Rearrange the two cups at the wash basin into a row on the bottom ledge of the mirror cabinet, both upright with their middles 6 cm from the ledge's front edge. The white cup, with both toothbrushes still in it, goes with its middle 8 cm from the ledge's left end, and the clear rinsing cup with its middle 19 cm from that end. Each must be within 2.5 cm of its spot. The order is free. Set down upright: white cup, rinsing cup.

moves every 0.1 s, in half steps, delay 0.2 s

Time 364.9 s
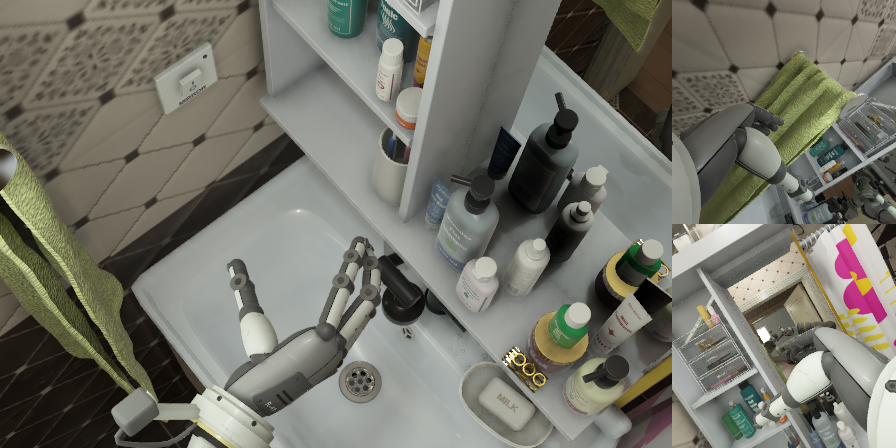C568 R497666311501514599595470503080t513490603i518589604m503590605r489590602l476588586e536699228 L425670296587514547548494413081t513510603i518411604m503410605r489410602l476412586e350712292

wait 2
R502504504497500497500
R507508511492500494500
R512514517489500488500
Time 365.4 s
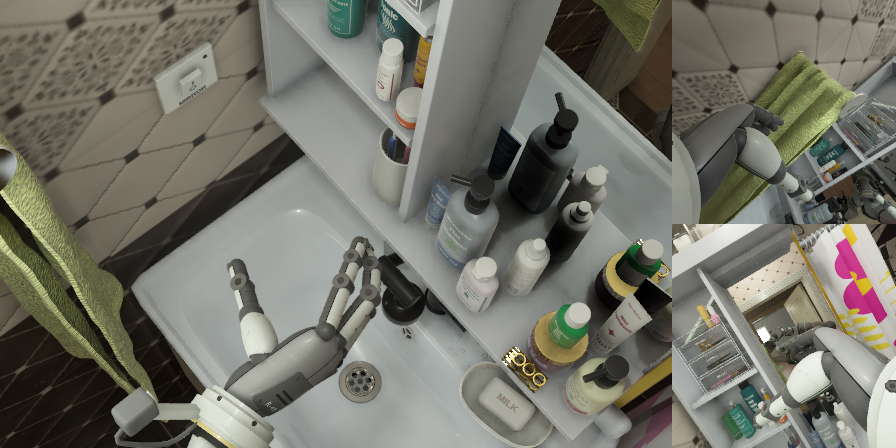C568 R497666311501514599595470503080t513490603i518589604m503590605r489590602l476588586e536699228 L425670296587514547548494413081t513510603i518411604m503410605r489410602l476412586e350712292

R515520523486498486500e513518516
R517526527483498480500e515522523
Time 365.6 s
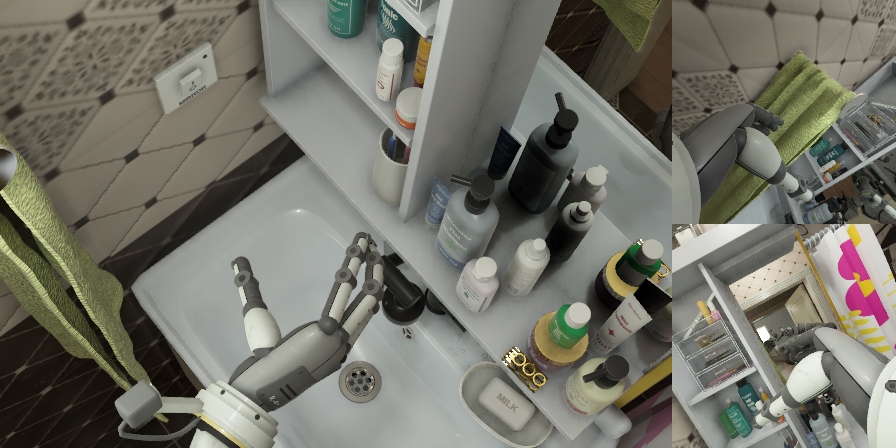C568 R498667312502518598594467504080t513490603i518589604m503590605r489590602l476588586e536699229 L425670296587514547548494413081t513510603i518411604m503410605r489410602l476412586e350712292

R519532534476498475500e516524524
R522540539472498471500e517528527
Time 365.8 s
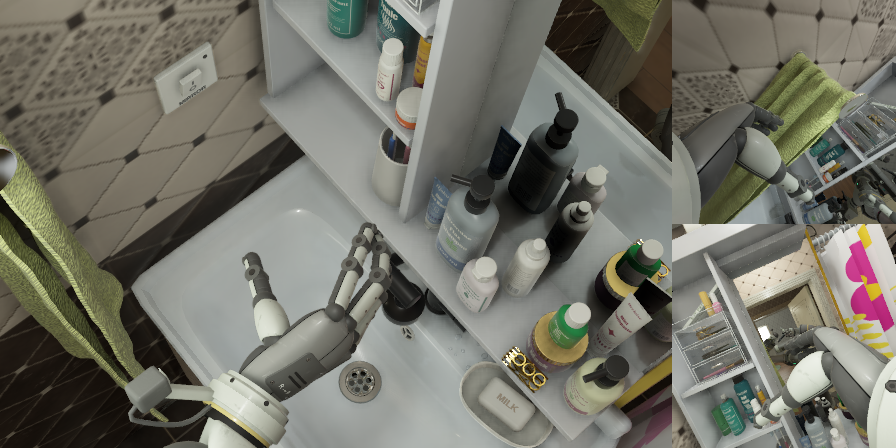C568 R500670315502523597592462507080t513490603i518589604m503590605r489590602l476588586e537701230 L425670296587514547548494413081t513510603i518411604m503410605r489410602l476412586e350712292

R524548543470496467500e518532528
R524554549468496463500e518536531
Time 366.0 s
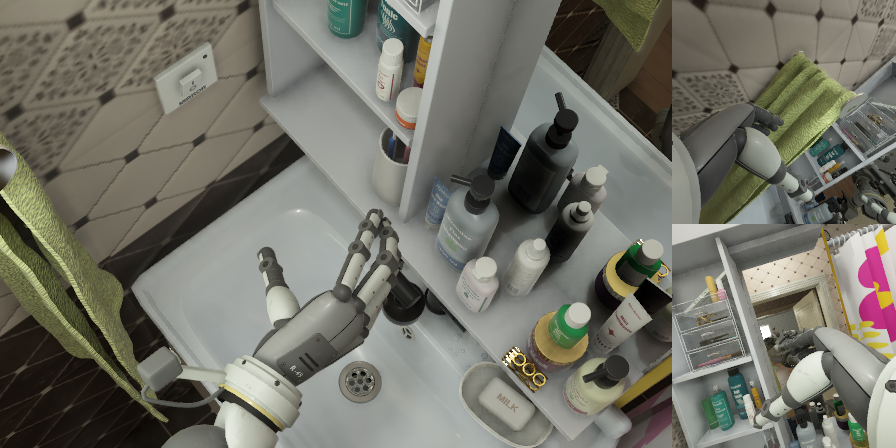C568 R502674319504533594588453512080t513490603i518589604m503590605r489590602l476588586e539704233 L425670296587514547548494413081t513510603i518411604m503410605r489410602l476412586e350712292

R524560549465494461500e517540535
R522568552463492457500e517546535
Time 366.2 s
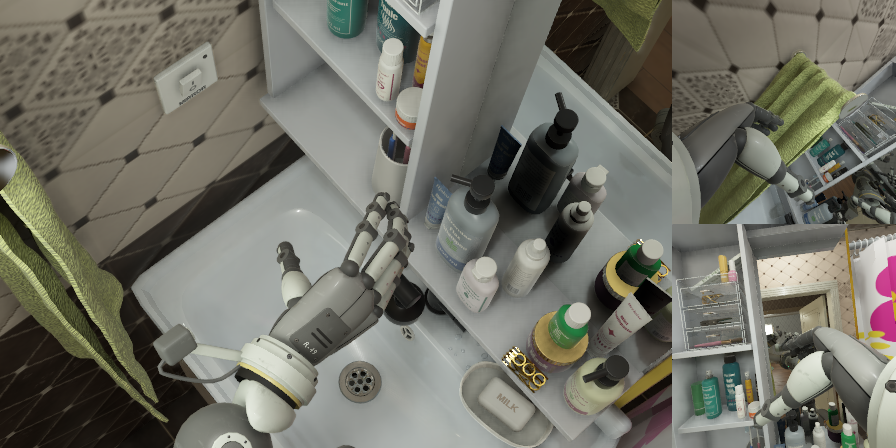C568 R505680324508543590581444519080t513490603i518589604m503590605r489590602l476588586e541707236 L425670296587514547548494413081t513510603i518411604m503410605r489410602l476412586e350712292

R521572553462490452500e516548537
R519578552460488451500e515552538
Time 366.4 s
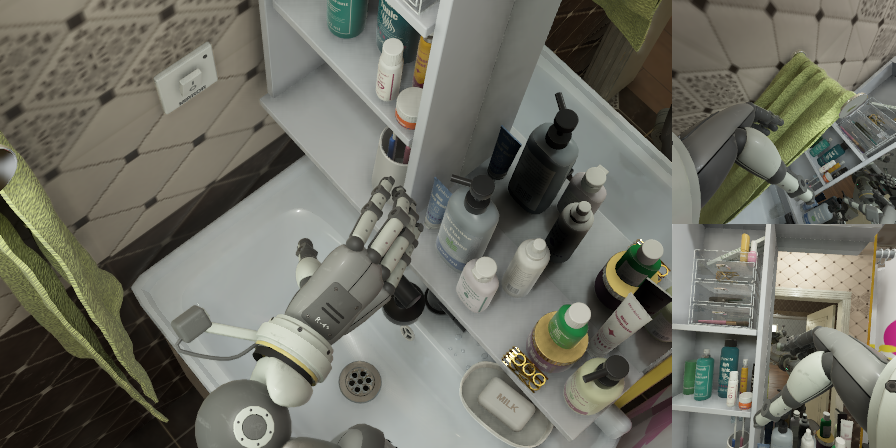C568 R508687329513553584571436530080t513490603i518589604m503590605r489590602l476588586e543712240 L425670296587514547548494413081t513510603i518411604m503410605r489410602l476412586e350712292

R516584550460486448500e512556539
R512588549459484446500e509558539
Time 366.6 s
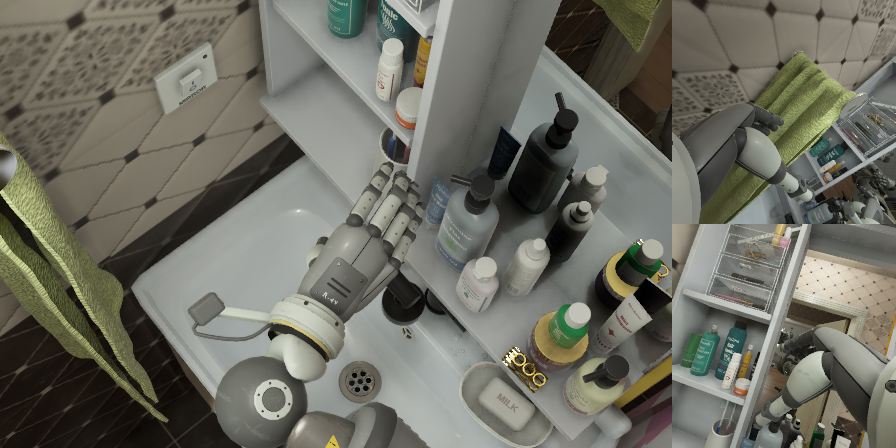C568 R511696335521562576556429543080t513490603i518589604m503590605r489590602l476588586e545717244 L425670296587514547548494413081t513510603i518411604m503410605r489410602l476412586e350712292

R507588548461484444500e506558539
R503588547464482444500e505558535
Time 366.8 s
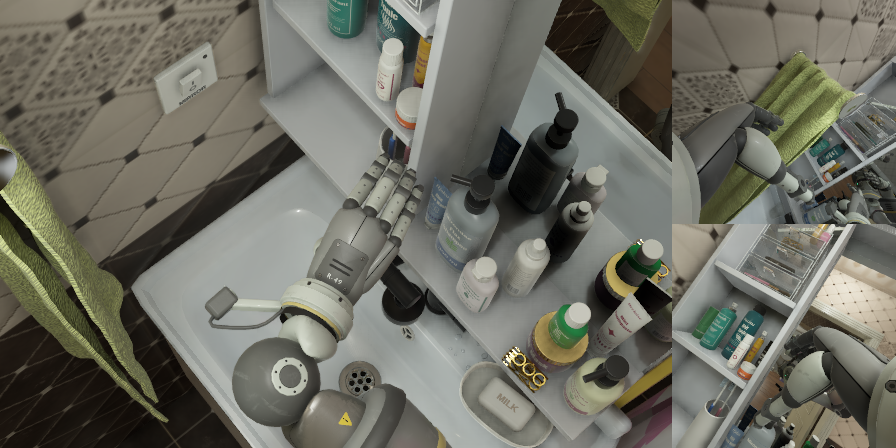C568 R512706340530568567539427557080t513490603i518589604m503590605r489590602l476588586e546723248 L425670296587514547548494413081t513510603i518411604m503410605r489410602l476412586e350712292

R497588541464480444500e501558537
R492586538465478445500e496558536
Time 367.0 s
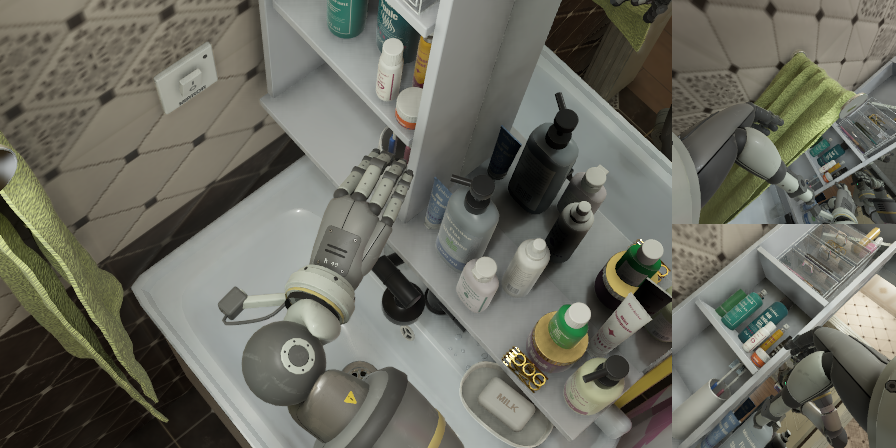C568 R513716345541570559519430569080t513490603i518589604m503590605r489590602l476588586e547730253 L425670296587514547548494413081t513510603i518411604m503410605r489410602l476412586e350712292

R489584535468476445500e496558530
R483578533471476447500e493554528
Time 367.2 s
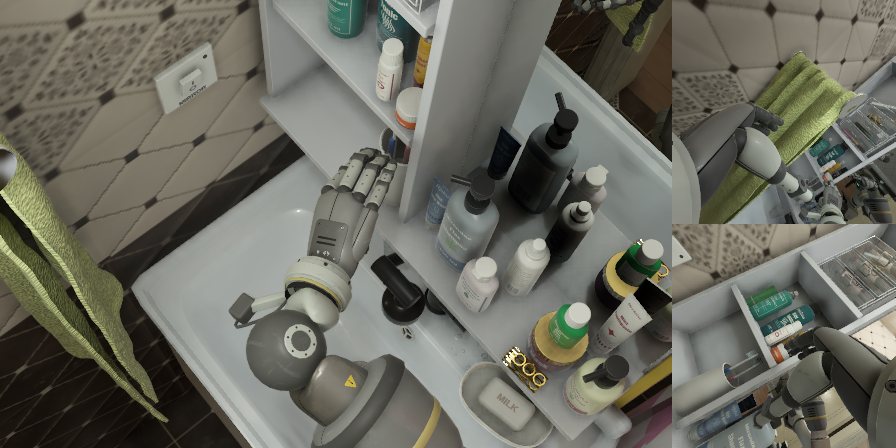C568 R513725349551568553499439579080t513490603i518589604m503590605r489590602l476588586e547736257 L425670296587514547548494413081t513510603i518411604m503410605r489410602l476412586e350712292

R480574530474476450500e490552528
R478566526477476452500e488550524
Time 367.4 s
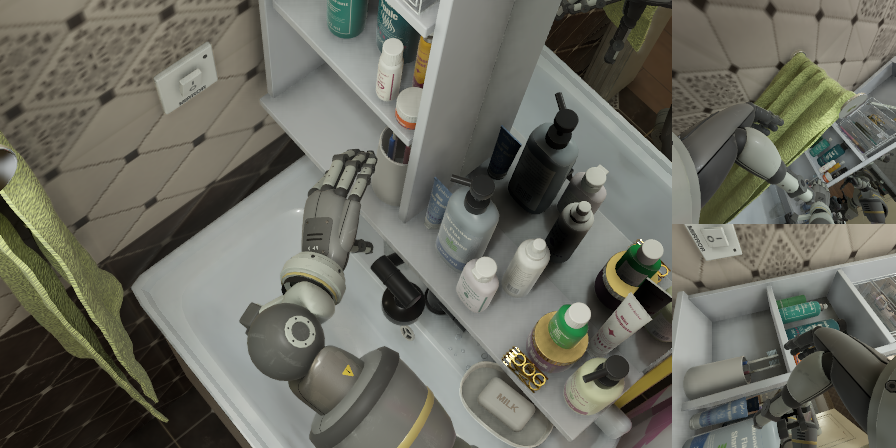C568 R512734353560562550480451585080t513490603i518589604m503590605r489590602l476588586e547742260 L425670296587514547548494413081t513510603i518411604m503410605r489410602l476412586e350712292

R478562521479478456500e489544519
R476552516484480460500e489540519
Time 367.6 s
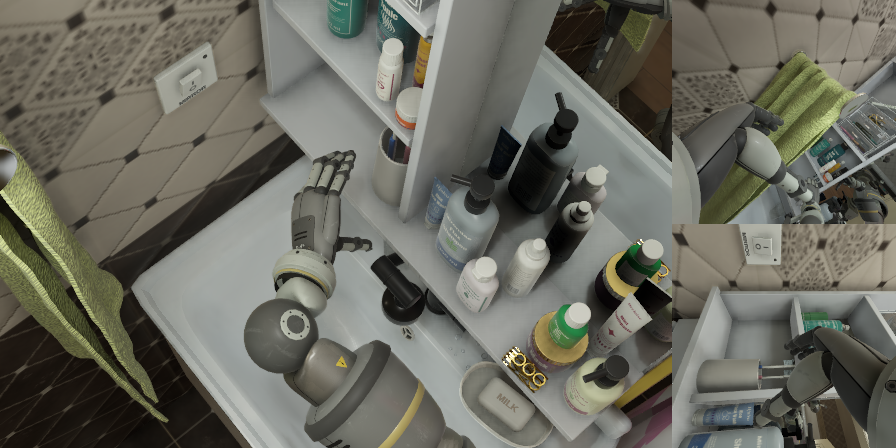C568 R510742356566555551464464586080t513490603i518589604m503590605r489590602l476588586e545748263 L425670296587514547548494413081t513510603i518411604m503410605r489410602l476412586e350712292

R476548516485482464500e489536517
R479540513489484470500e490530512
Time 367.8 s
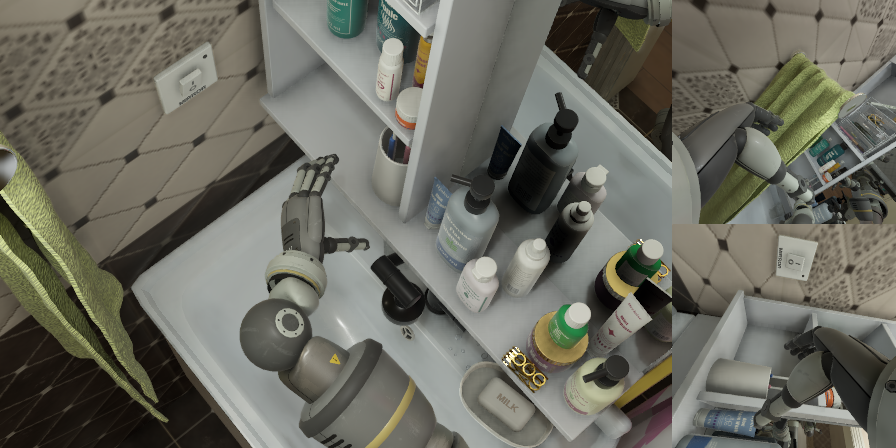C568 R508748358570548552452477585080t513490603i518589604m503590605r489590602l476588586e544753265 L425670296587514547548495413081t513510603i518411604m503410605r489410602l476412586e350712292

R481530507492486475500e492524509
R483524504494488482500e495516506
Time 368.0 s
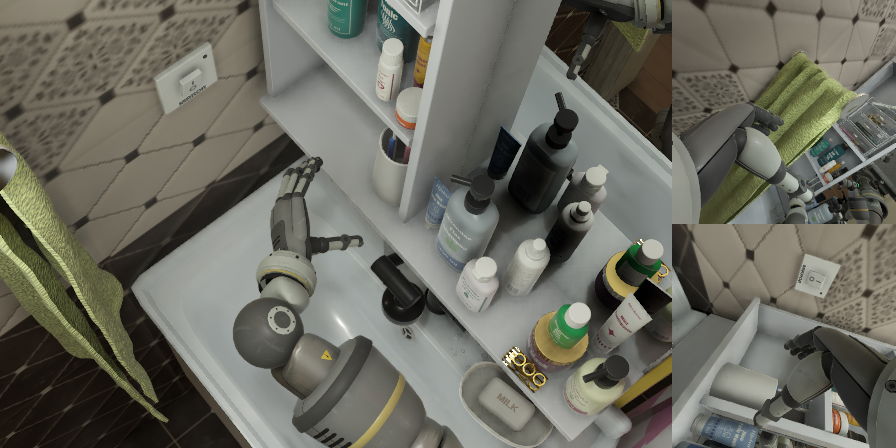C568 R505753360573541555444489582080t513490603i518589604m503590605r489590602l476588586e543758267 L425671297587514547548494413081t513510603i518411604m503410605r489410602l476412586e350712292

R489516507495492488500e496512505
R495508503
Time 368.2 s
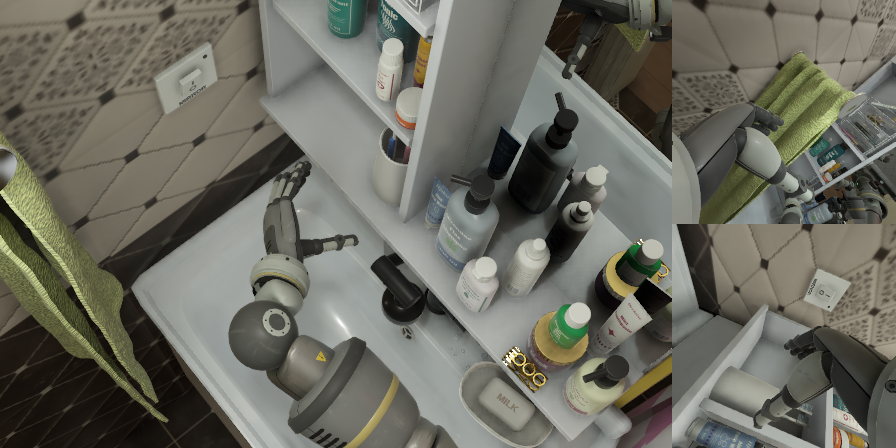C568 R503756361573536558439496580080t513490603i518589604m503590605r489590602l476588586e542760268 L425670296587514547548494413081t513510603i518411604m503410605r489410602l476412586e350712292

R497502500500500497500
hold
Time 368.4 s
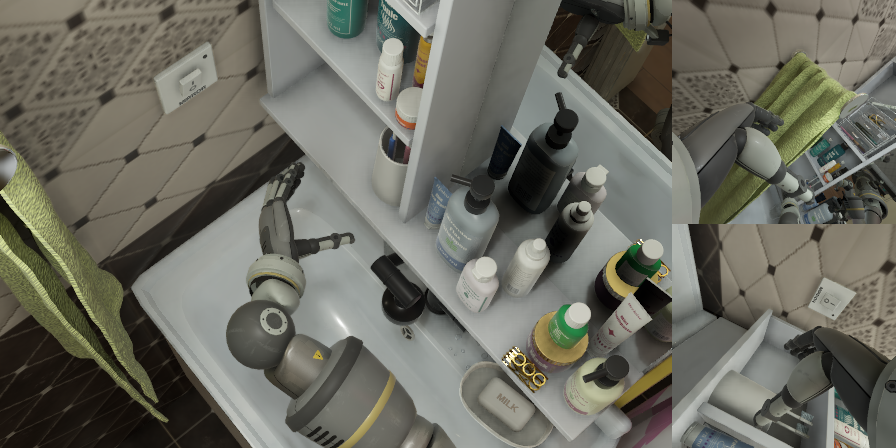C568 R502758362573535559437500578080t513490603i518589604m503590605r489590602l476588586e542762269 L425670296587514547549494413081t513510603i518411604m503410605r489410602l476412586e350712292

hold
hold
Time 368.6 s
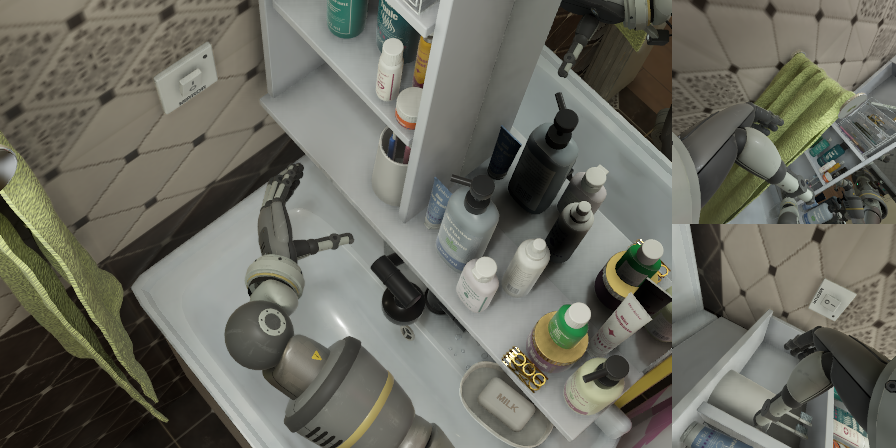C568 R502758362573534559438500578080t513490603i518589604m503590605r489590602l476588586e541762269 L425670296587514547548494413081t513510603i518411604m503410605r489410602l476412586e350712292

R503500505500508500500
R506502515500516500500
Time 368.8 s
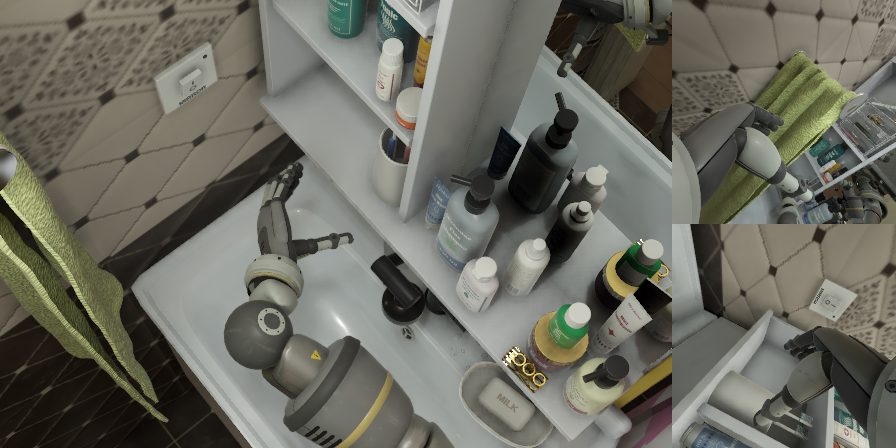C568 R502758362574534559438500578080t513490603i518589604m503590605r489590602l476588586e541763269 L425670296587514547548494413081t513510603i518411604m503410605r489410602l476412586e350712292

R505504525497524500500
R507504529497530500500
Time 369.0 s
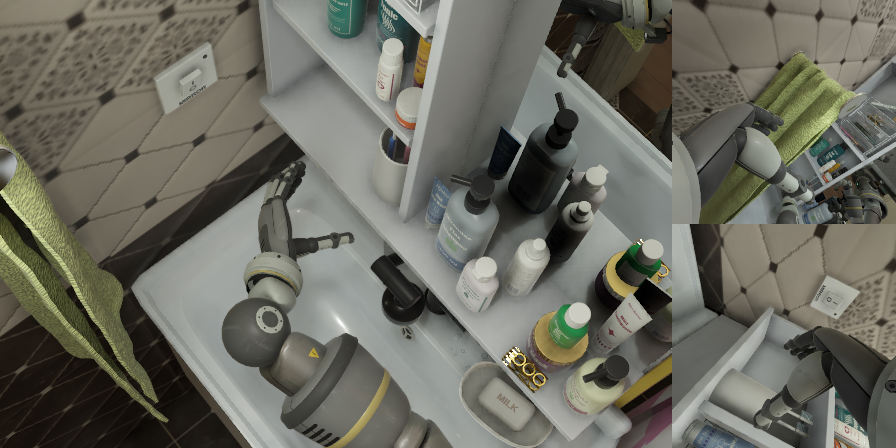C568 R502758362576534556441500581080t513490603i518589604m503590605r489590602l476588586e540764271 L425670296587514547548494413081t513510603i518411604m503410605r489410602l476412586e350712292

R508504530498532499500
R511504530498532499500
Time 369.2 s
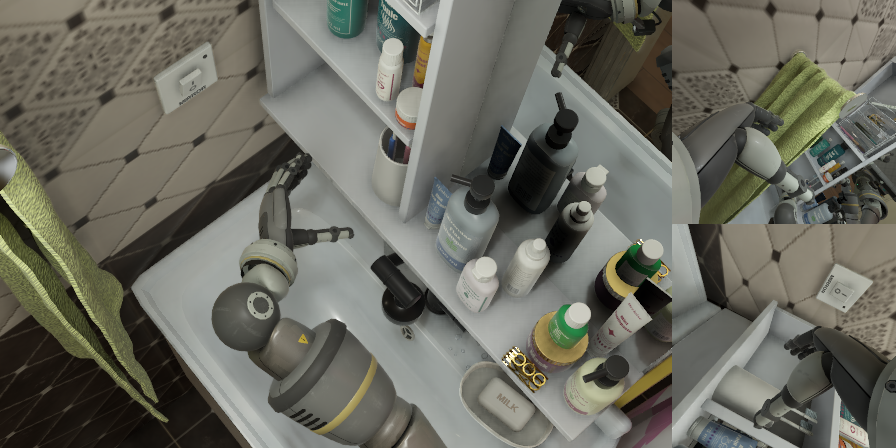C568 R503758365581535547449501586080t513490603i518589604m503590605r489590602l476588586e536769276 L425670296587514547548494413081t513510603i518411604m503410605r489410602l476412586e350712292

R514504530498532499500
R515506528498532499500
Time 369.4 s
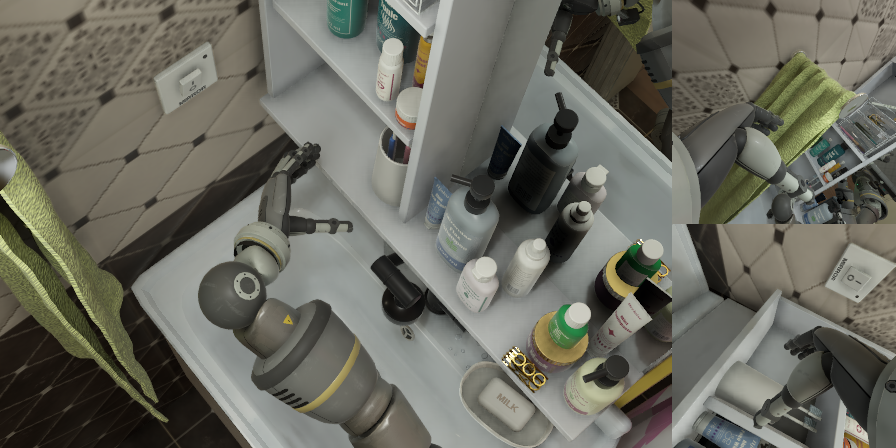C568 R505759368586535537460502592080t513490603i518589604m503590605r489590602l476588586e530773283 L425670296587514547549494413081t513510603i518411604m503410605r489410602l476412586e350712292

R517506530498532499500
R521504531497532500500
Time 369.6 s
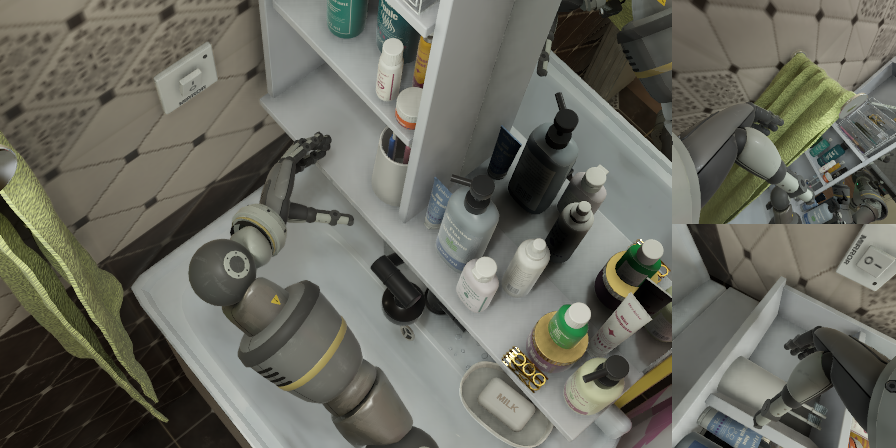C568 R506759371590535525472502596080t513490603i518589604m503590605r489590602l476588586e525775288 L425670296587514547549494413081t513510603i518411604m503410605r489410602l476412586e350712292

R527504530497532500500
R531506528497532500500
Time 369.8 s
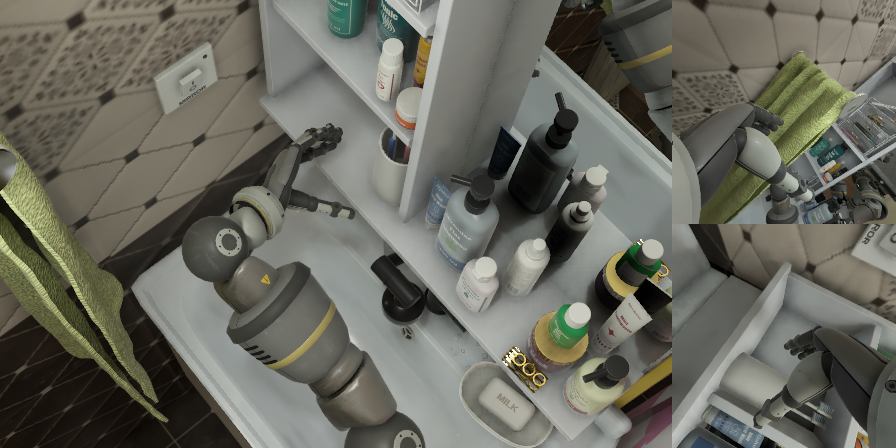C568 R509760374593535514484503599080t513490603i518589604m503590605r489590602l476588586e520776293 L425670296587514547549494413081t513510603i518411604m503410605r489410602l476412586e350712292

R537506528497532500500
R541506526497528500500
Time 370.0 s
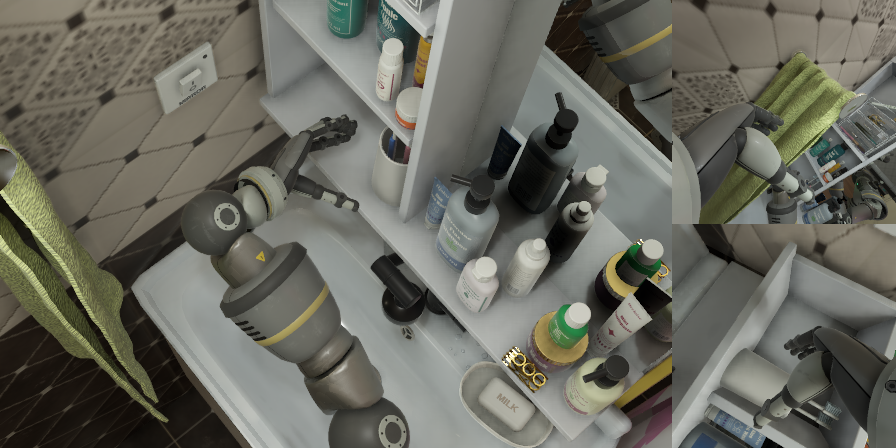C568 R512760377594535501497505600080t513490603i518589604m503590605r489590602l476588586e516775297 L425670296587514547549494413081t513510603i518411604m503410605r489410602l476412586e350712292

R540506518498522499500
R538504511498518499500
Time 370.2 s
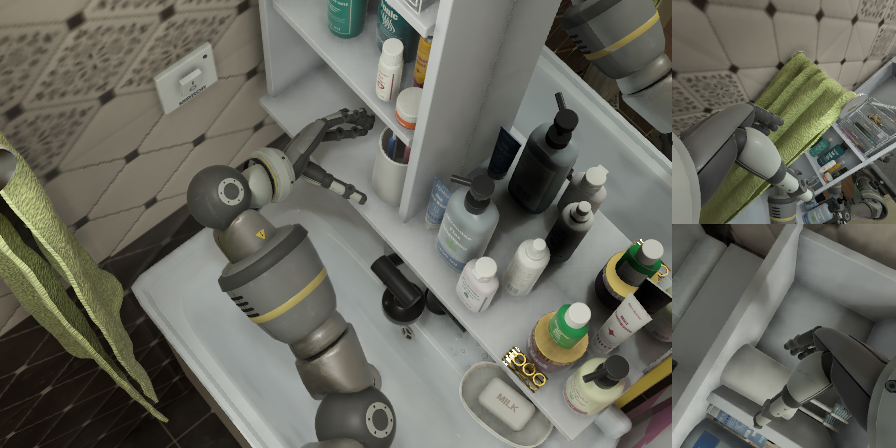C568 R516761380593535489509506599080t513490603i518589604m503590605r489590602l476588586e512774300 L425670296587514547549494413081t513510603i518411604m503410605r489410602l476412586e350712292

R533502504500512500500
R528500497500506500500
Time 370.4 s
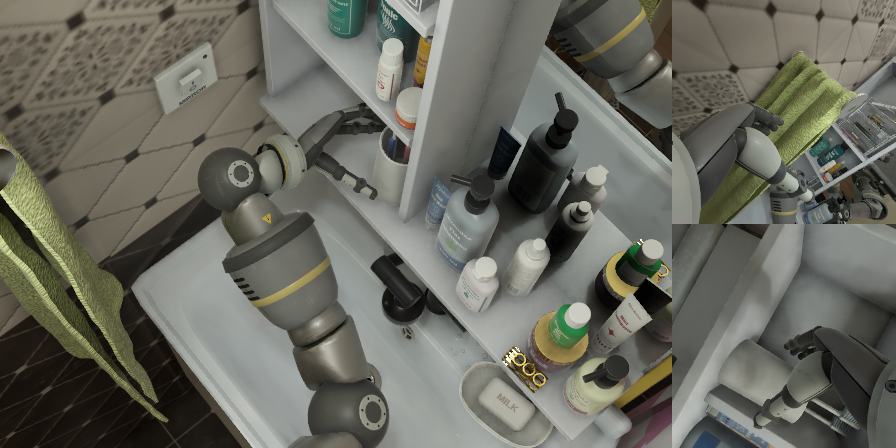C568 R520762381592535482517506598080t513490603i518589604m503590605r489590602l476588586e510773302 L425670296587514547549494413081t513510603i518411604m503410605r489410602l476412586e350712292

R524500494
R518500494
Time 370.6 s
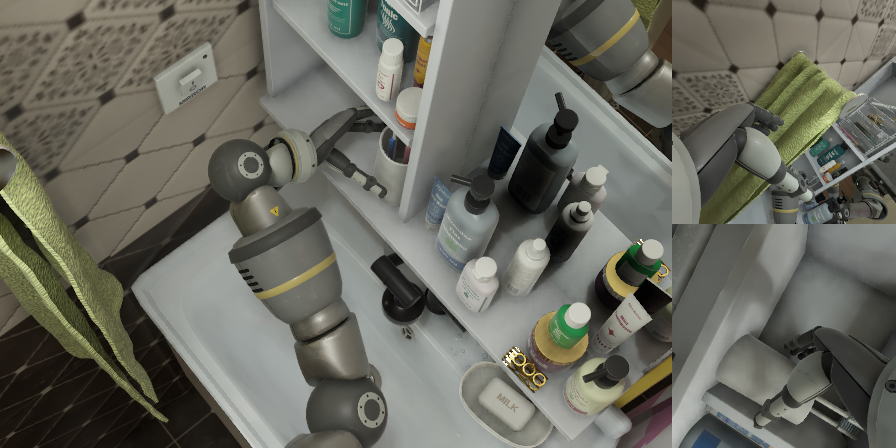C568 R524762381591535478521507598080t513490603i518589604m503590605r489590602l476588586e509772303 L425670296587514547548494413081t513510603i518411604m503410605r489410602l476412586e350712292

R508500496500500500500
hold
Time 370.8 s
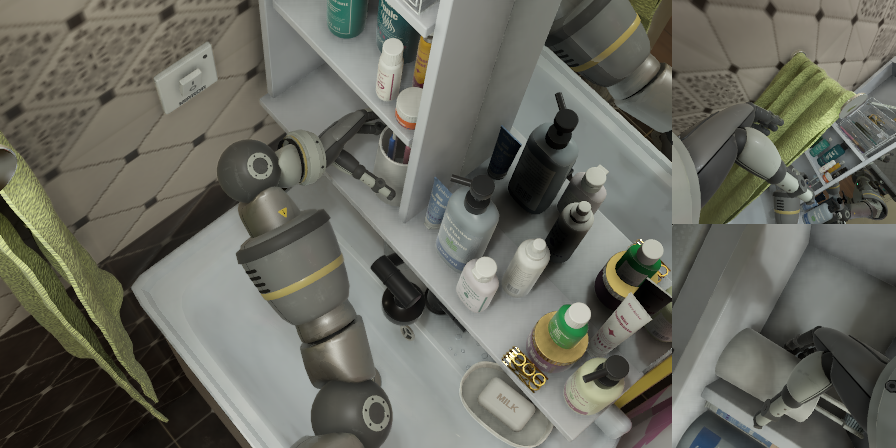C568 R526762381591535477522507597080t513490603i518589604m503590605r489590602l476588586e511772302 L425670296587514547548494413081t513510603i518411604m503410605r489410602l476412586e350712292

R500500500t500502501i500498501m500498500r500498500l500499501
Rt500505501i500495501m500495500r500495500l500497502
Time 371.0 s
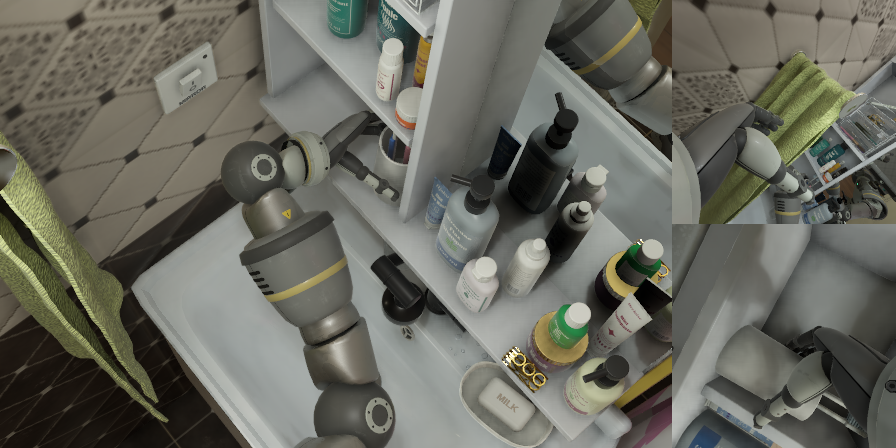C568 R527762380591535477522507597080t513490603i518589604m503590605r489590602l476588586e511772302 L425670296587514547548494413081t513510603i518411604m503410605r489410602l476412586e350712292

Rt500504501m500495500r500495500
Rt500504500i500495500m500495500r500495500l500497502
Rt500506500i500495500m500495500r500495500l500497502
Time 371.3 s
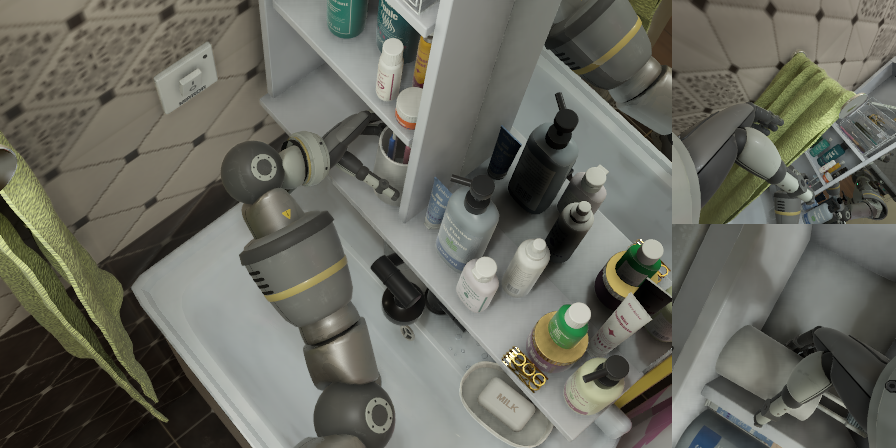C568 R527762380591535477522507597080t513492604i518587605m503588605r490588602l476587586e511772302 L425670296587514547548494413081t513510603i518411604m503410605r489410602l476412586e350712292

Ri500495500m500495500r500495500l500496502
Rt500505500i500495500m500495500r500495500l500496502
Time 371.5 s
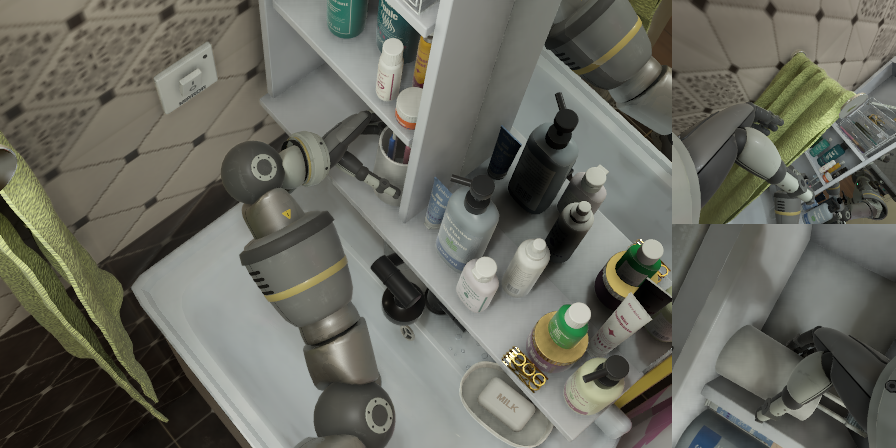C568 R527762380591535477522507597077t513494604i518583605m503584605r490584602l476585588e511772302 L425670296587514547548494413081t513510603i518411604m503410605r489410602l476412586e350712292

Rt500506500i500498500m500495500r500495500l500496502
Rt500506500i500501500m500495500r500495500l501496502
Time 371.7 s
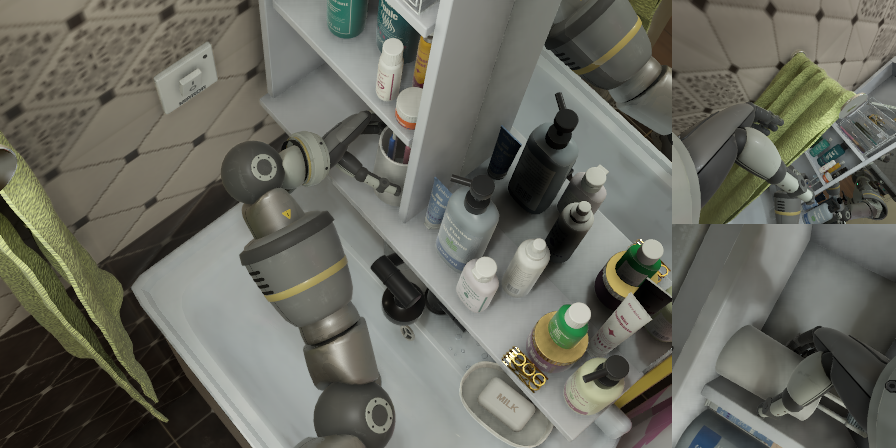C568 R527762380591535477522507597069t513499604i518580605m503581605r490581602l476582589e511772302 L425670296587514547548494413081t513510603i518411604m503410605r489410602l476412586e350712292

Rt500506500m500495500r500495500l501496502
Rt500501500m500499500r500495500l500496501
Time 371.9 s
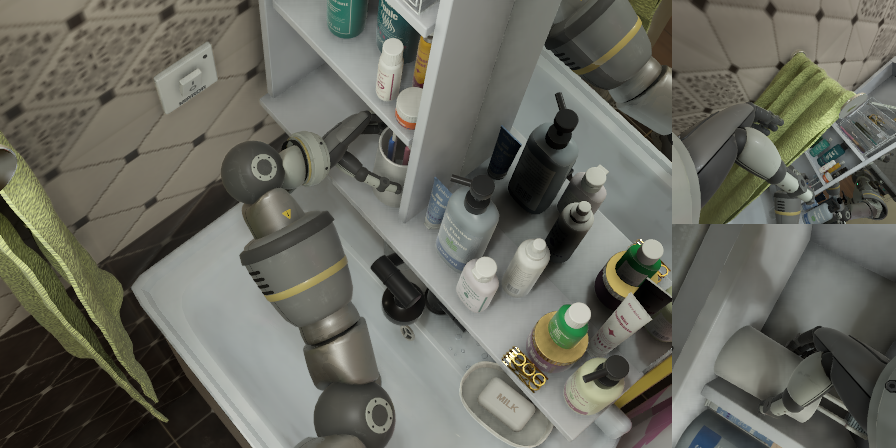C568 R527762380591535477522507597064t513501604i518578605m503578605r490578602l476580590e511772302 L425670296587514547548494413081t513510603i518411604m503410605r489410602l476412586e350712292

Rt500511501i500494501m500497500r500497500l500496501
Rt501522499i500488501m500495500l500499500
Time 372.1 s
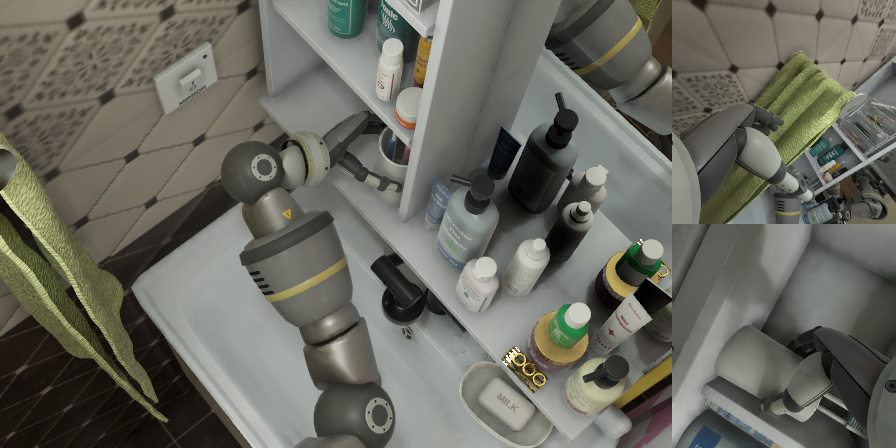C568 R527762380591535477522507597062t513503604i518579605m503576605r490575602l477577591e511772302 L425670296587514547548494413081t513510603i518411604m503410605r489410602l476412586e350712292

Rt501531496i500484500m500493499r500496500
Ri500487500
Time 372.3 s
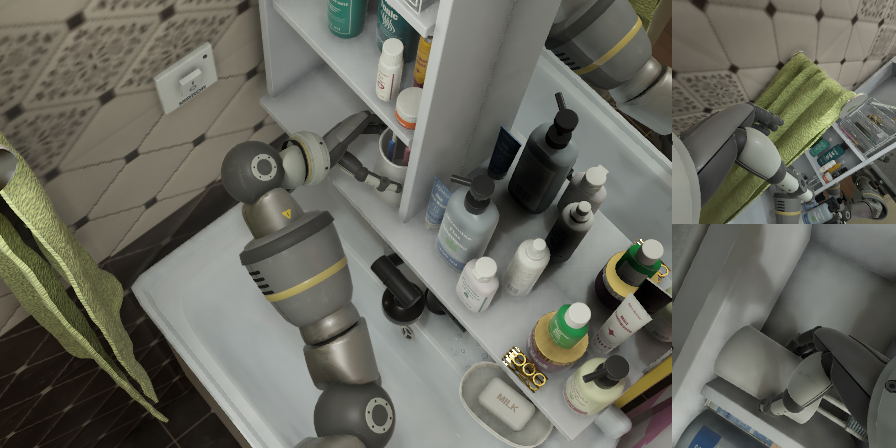C568 R527762380591534477522507597062t513502604i518578606m503575605r489573602l477574592e512772302 L425670296587514547548494413081t513510603i518411604m503410605r489410602l476412586e350712292

R499498502l500499500
R499494502
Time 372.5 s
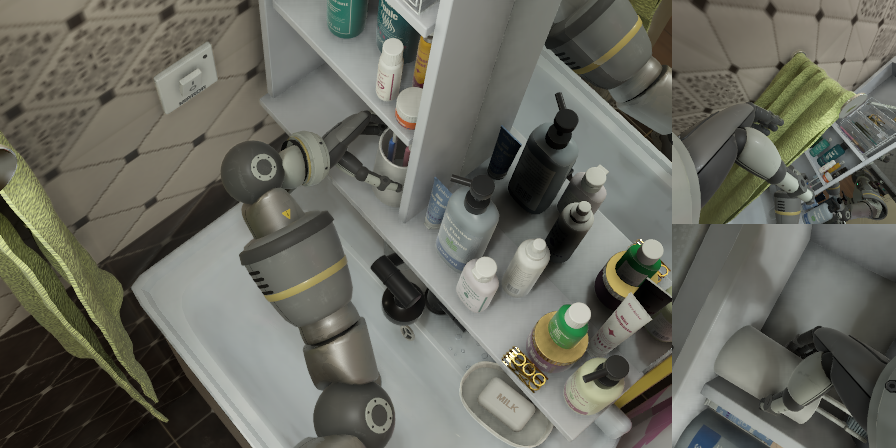C568 R527762380591534477522507597059t513504605i518576606m503574605r489573602l477574592e511772302 L425670296587514547548494413081t513510603i518411604m503410605r489410602l476412586e350712292

R497492503
R496492502t499529496
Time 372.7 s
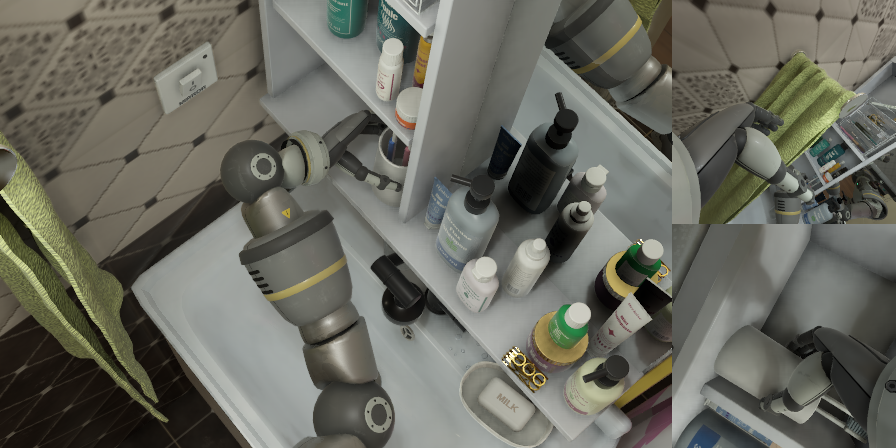C568 R527761380591534477522507597059t514504605i518576606m503574605r489573602l477574592e511772302 L425670296587514547548494413081t513510603i518411604m503410605r489410602l476412586e350712292

R497494500
hold
